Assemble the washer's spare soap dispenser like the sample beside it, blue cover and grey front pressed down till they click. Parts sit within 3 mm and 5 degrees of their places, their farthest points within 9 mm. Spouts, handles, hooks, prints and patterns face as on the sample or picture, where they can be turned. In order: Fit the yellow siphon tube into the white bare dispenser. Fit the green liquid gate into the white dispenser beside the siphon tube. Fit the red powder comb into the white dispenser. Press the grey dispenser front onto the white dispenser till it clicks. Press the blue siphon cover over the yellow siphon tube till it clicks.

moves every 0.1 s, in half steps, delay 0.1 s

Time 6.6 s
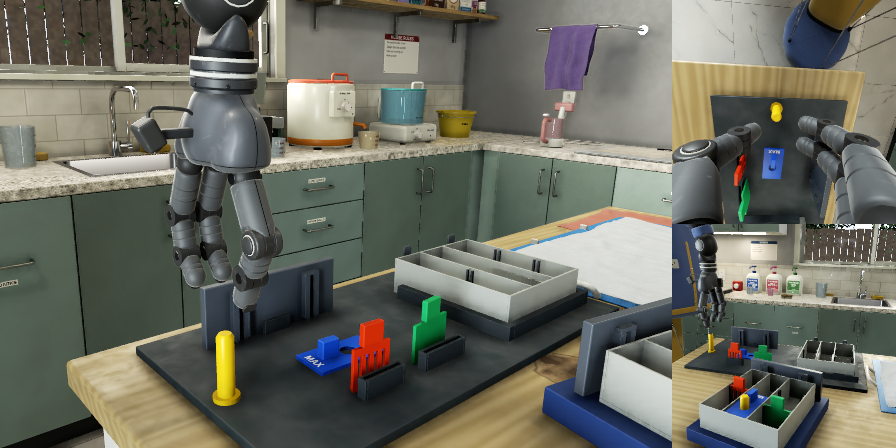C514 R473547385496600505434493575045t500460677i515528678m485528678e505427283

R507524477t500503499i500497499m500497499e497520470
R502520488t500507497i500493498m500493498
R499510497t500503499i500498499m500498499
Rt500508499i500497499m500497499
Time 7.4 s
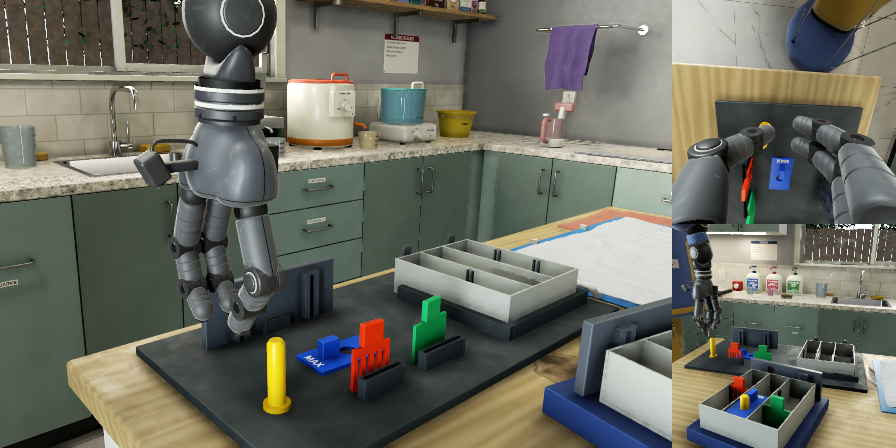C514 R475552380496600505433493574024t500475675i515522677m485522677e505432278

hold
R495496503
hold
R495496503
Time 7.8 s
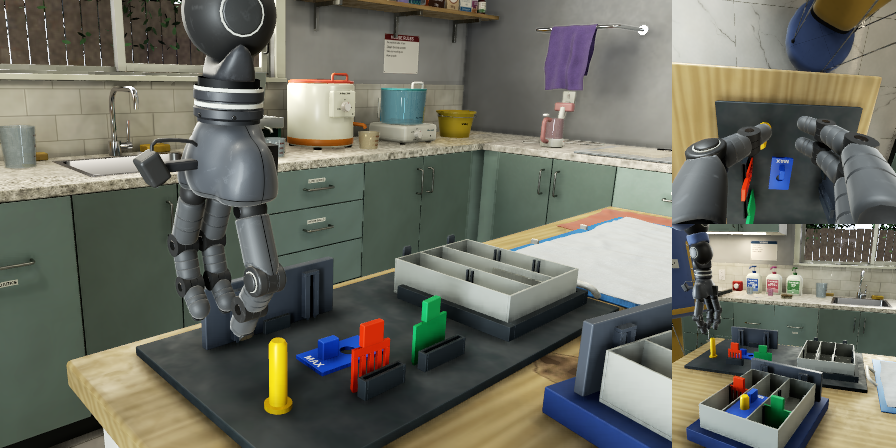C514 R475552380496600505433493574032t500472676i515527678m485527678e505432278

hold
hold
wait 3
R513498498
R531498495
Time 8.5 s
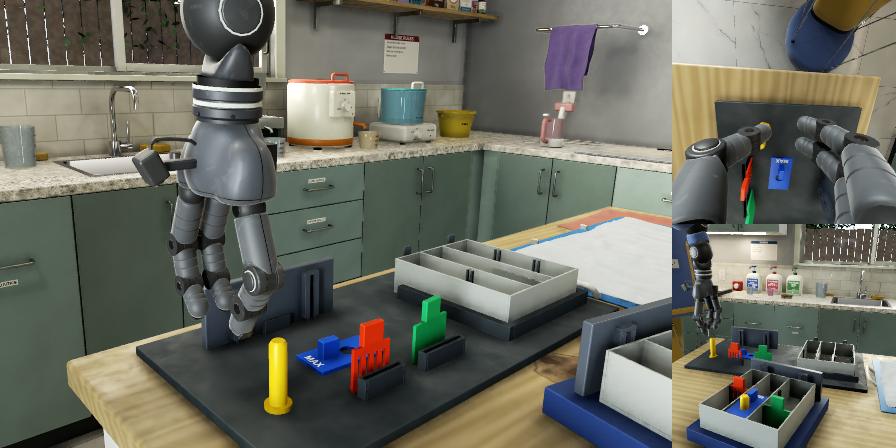C514 R475552381496600505433493574032t500472676i515527678m485527678e505431278

R540498494
R540496494
R535496494
R531498495
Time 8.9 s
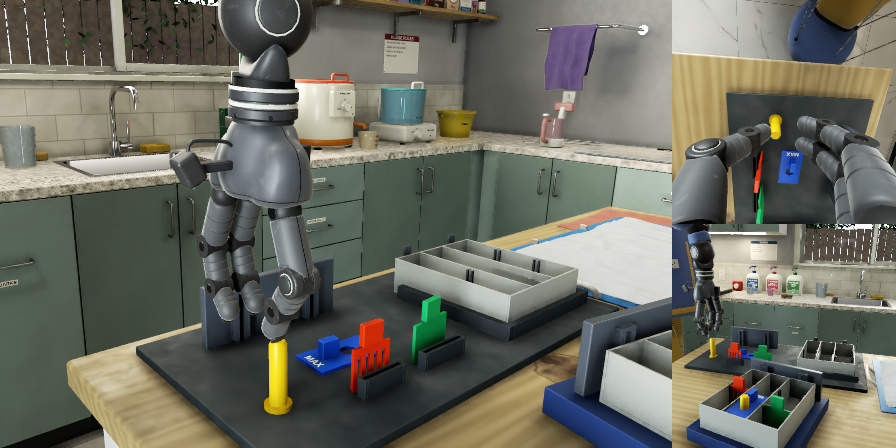C514 R483552379495600505433493574032t500472676i515527678m485527678e504433274

R522498496
R515498498
hold
hold
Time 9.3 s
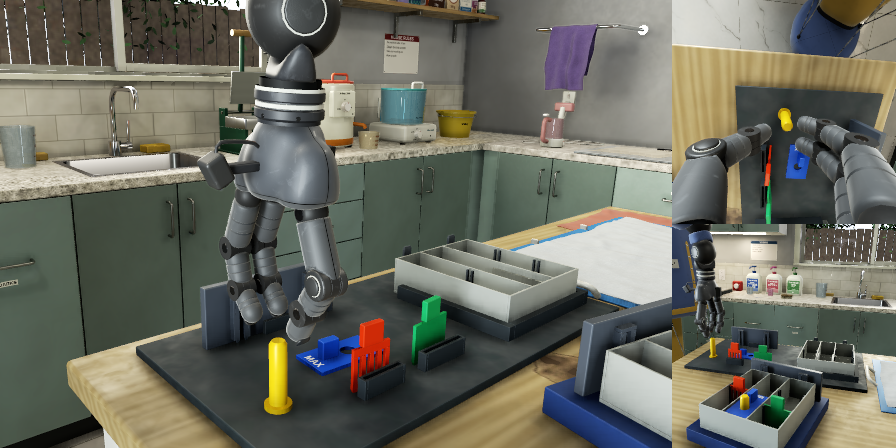C514 R488552378496600505433493574032t500472676i515527678m485527678e503434272

hold
R497496501
hold
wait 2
R497510503e502504501
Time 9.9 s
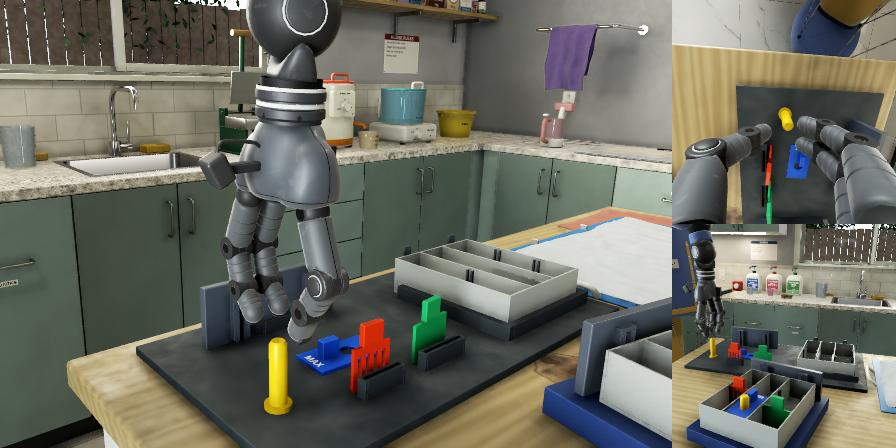C514 R488552378496600505433493574032t500472676i515527678m485527678e503434272

R495524503
R495532503
R497532501t500504500i500497500m500497500
R497524501502500501500t500505500i500496500m500496500
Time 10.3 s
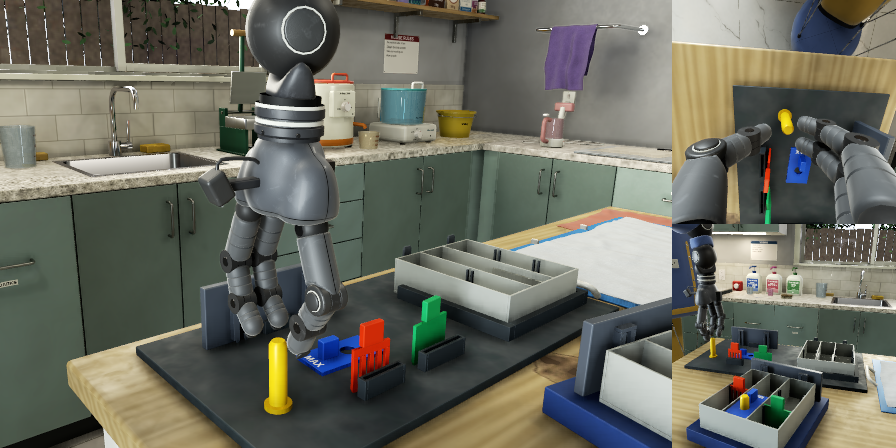C514 R488556379496600505433493574032t500472676i515527678m485527678e505436273

R497516503i500496500m500496500
Rt500505500i500496500m500496500
R497500501t500505500i500496500m500496500
R497498501t500505500i500496500m500496500
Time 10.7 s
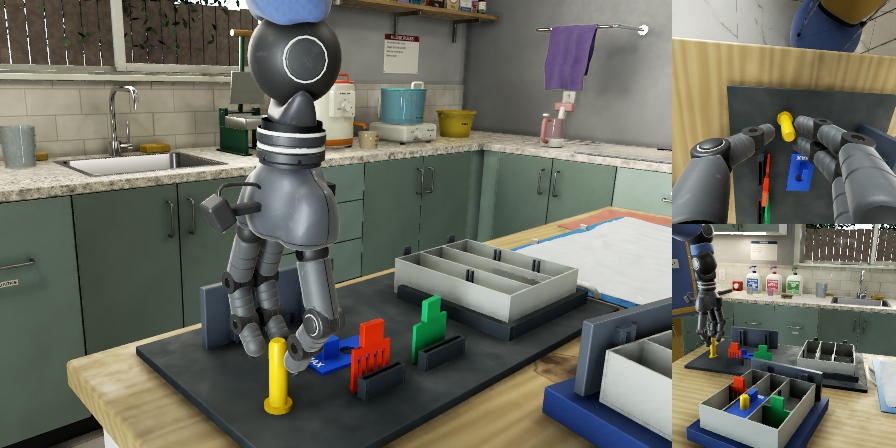C514 R488560379495600506433492574023t500477676i515523678m485523678e506439273

Rt500505500i500496500m500496500
Rt500505500i500496500m500496500
Rt500505500i500496500m500496500
Rt500505500i500496500m500496500
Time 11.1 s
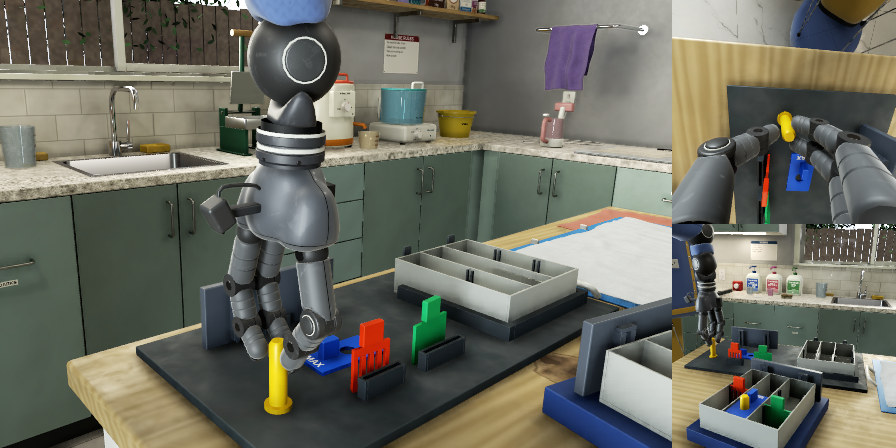C514 R488560379495600506433492574012t500483676i515518678m485518678e506439273

Rt500502500i500496500m500496500
Rt500501500i500499500m500499500
Rt500508497i500495498m500495498
Rt500515493i500490496m500489496
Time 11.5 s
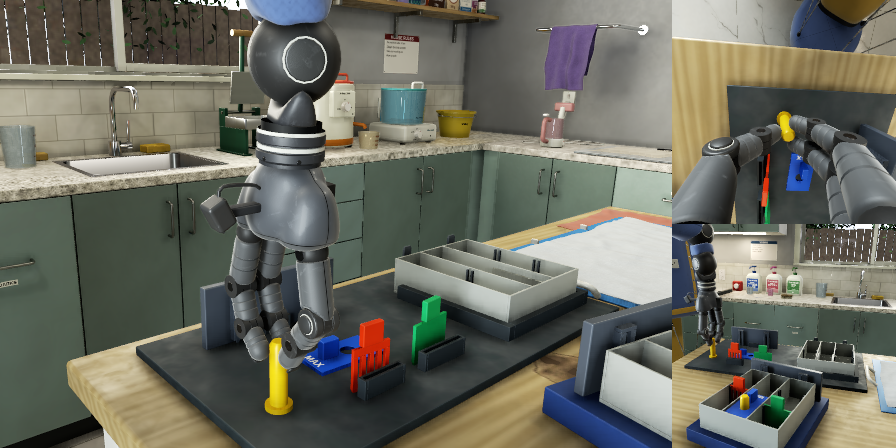C514 R488560379495600506433492574007t500486677i515515678m485516678e506439273

Rt500520490i500486494m500485494
Rm500485493
Rt500518491i500486494m500484493
R497492501m500485494
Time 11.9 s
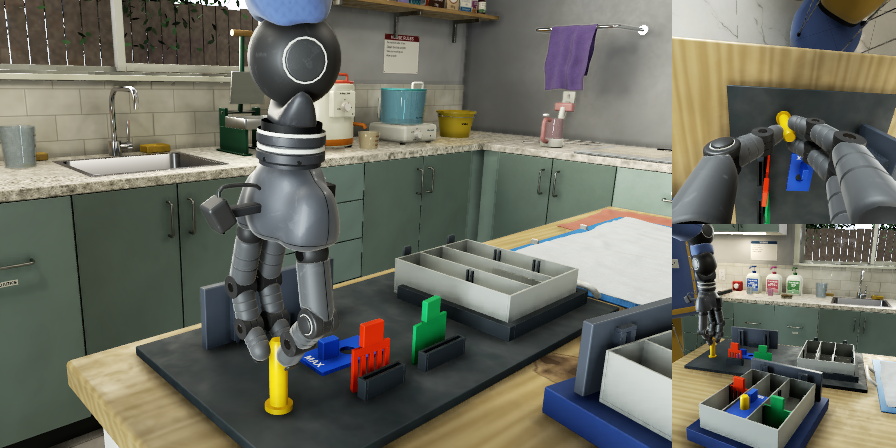C514 R488560379495600506433492574003t500489676i515514677m485515678e506439273

R497474501
R497452503e486474491
R504428508e480458490
R514414517e480452492
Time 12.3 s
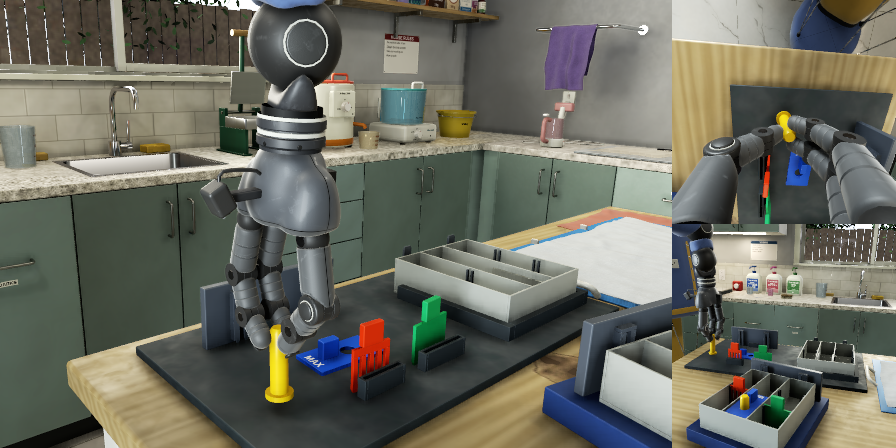C514 R488556379495600506433492574003t500489676i515514677m485515678e504436272

R537418535
R559434552
R575462568
R582486572e520492565
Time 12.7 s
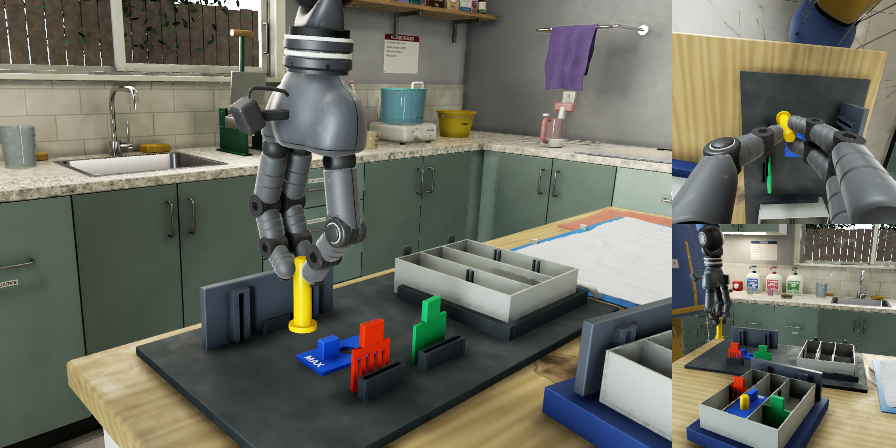C514 R496540385495600506433492574003t500489676i515513677m485515678e502427276

R586498573e522498570
R586498573e522502570
R584500572503500499500e522506572
R584502572e519506573
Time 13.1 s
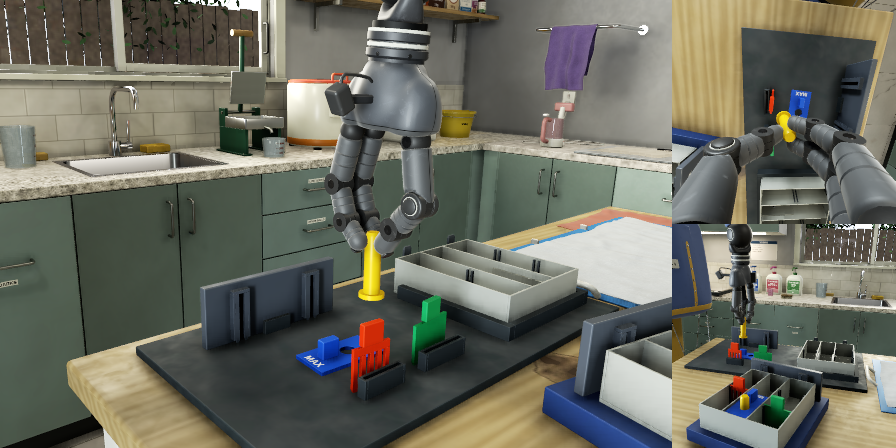C514 R514538401494600506433492574003t500489676i515513677m485515678e506426291

R584500574
R586500575
R586502575
R584502572e512512590
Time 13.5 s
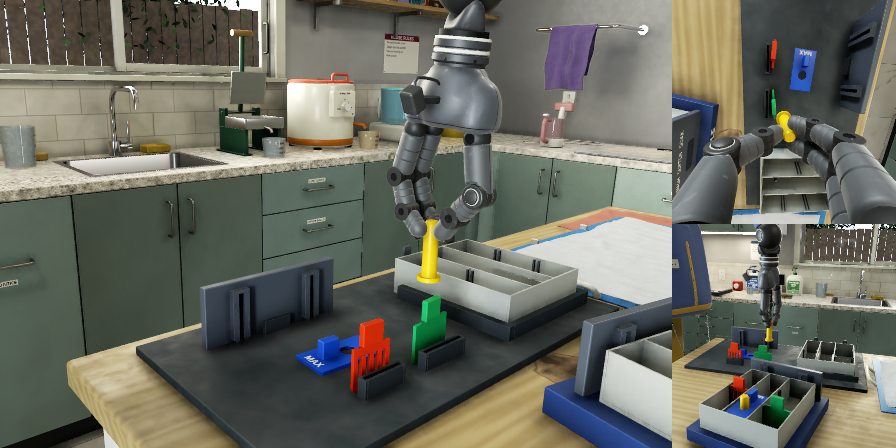C514 R532539416494600506433491574003t500489676i515513677m485515678e510427308

R582500572e507508592
R579500569e505512592
R574502565e504518587
R568506557e502522580
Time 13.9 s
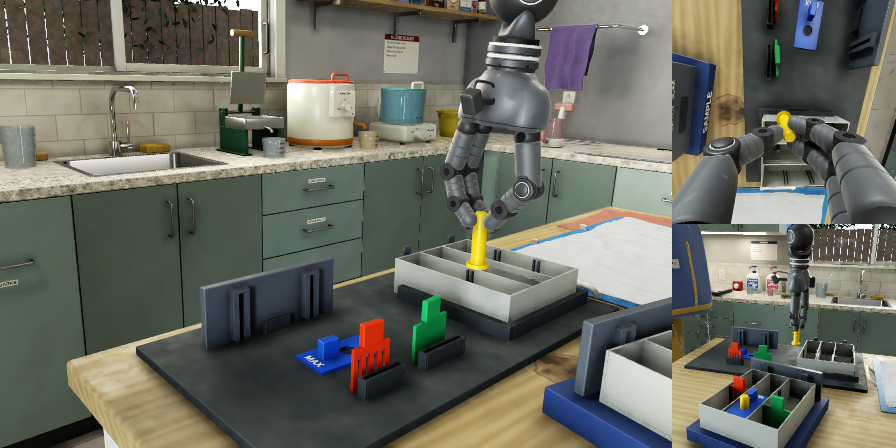C514 R550539431494600507433491574003t500489676i515514677m485515678e511428328

R556512549e502526574
R546520542e502532566
R534526532e503534549
R523530522e504532535
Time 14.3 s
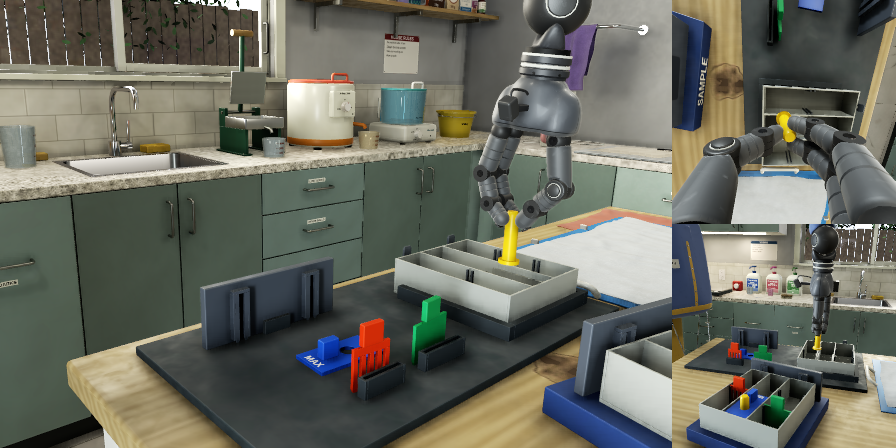C514 R562542442494600507433491574003t500489676i515513677m485515678e511432344

R512528510e504526520
R503520505e505522512
R499510502e503514505
R497502501
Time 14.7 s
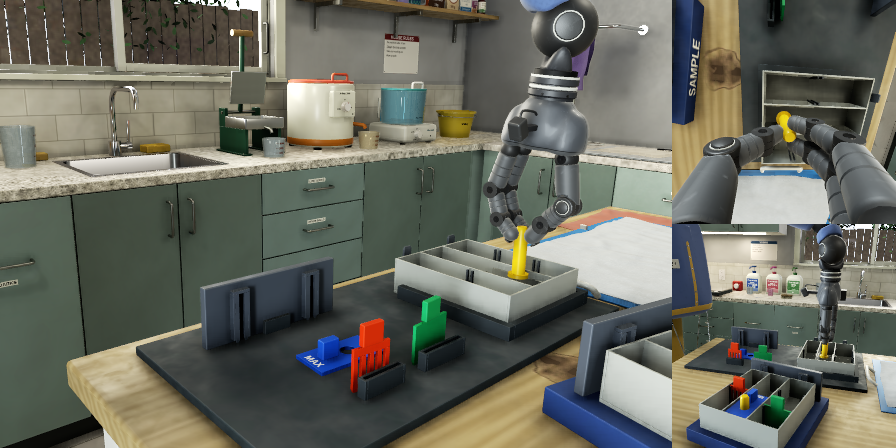C514 R566548445495600507433491574003t500489676i515513677m485515678e512437348

hold
hold
hold
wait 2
R498498499502500501500
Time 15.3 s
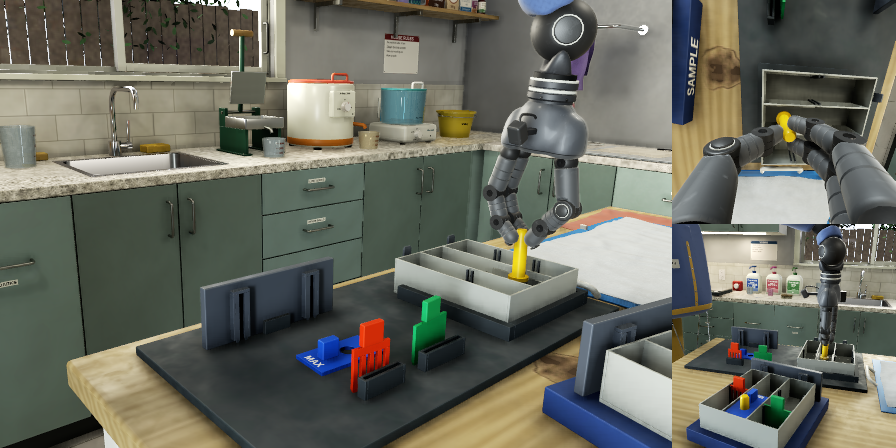C514 R566548445495600507433492574003t500489676i515513677m485515678e512437348

R501500498506498502500
R501504498506498502500
R498506499
R497506503502500501500
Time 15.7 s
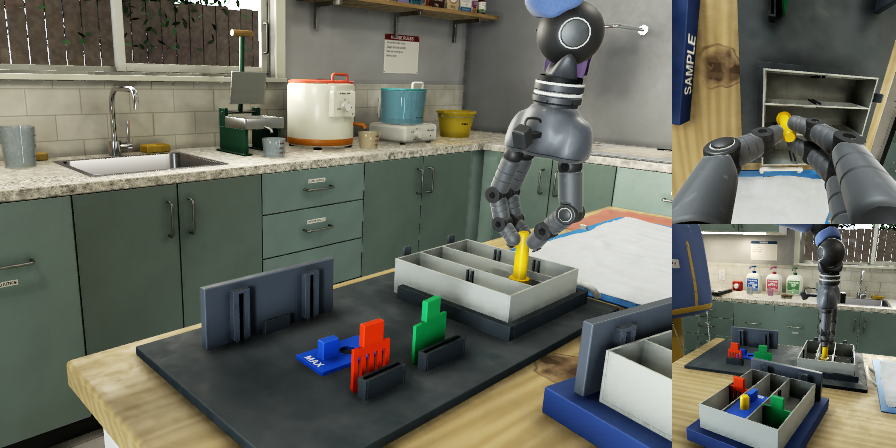C514 R567549445494599510432489573003t500489676i515513677m485515678e513438346

R497506503
R496506501
R496508501
R497508501
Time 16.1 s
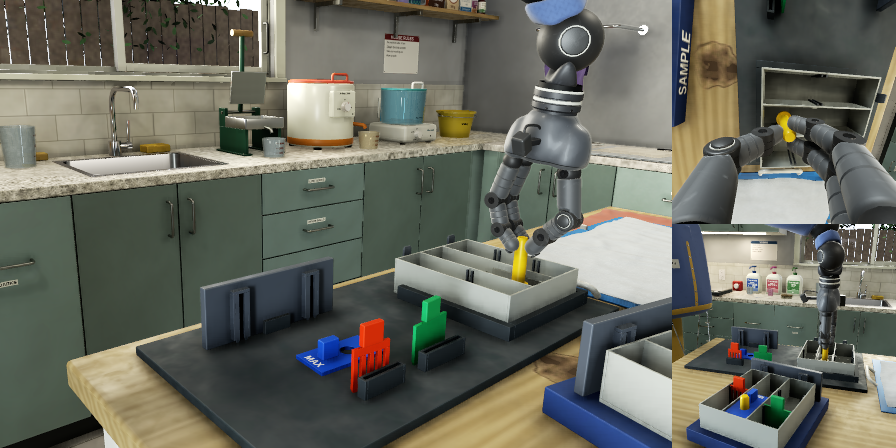C514 R567551445493599510433488573003t500489676i515513677m485515678e513440345

R497508501
R496510501
R496512499
R498512499
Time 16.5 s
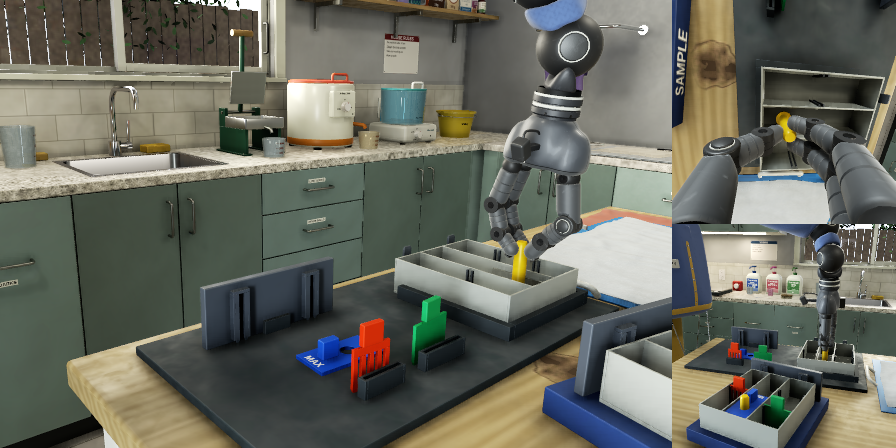C514 R567553445494599510433488573003t500489675i515513677m485515678e514441345

R497512501
R496512501
R496512501
R497512501
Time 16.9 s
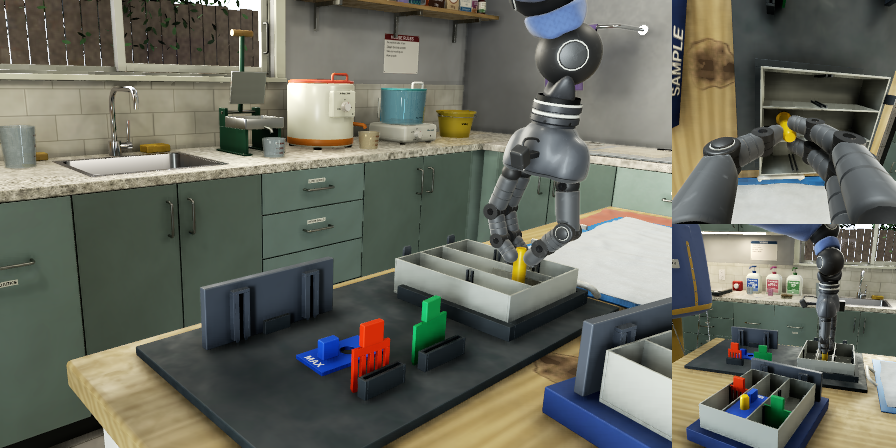C514 R567555445493599510433488573003t500489675i515513677m485515678e514442345

R497512501
R497512501
R496510501
R496510501
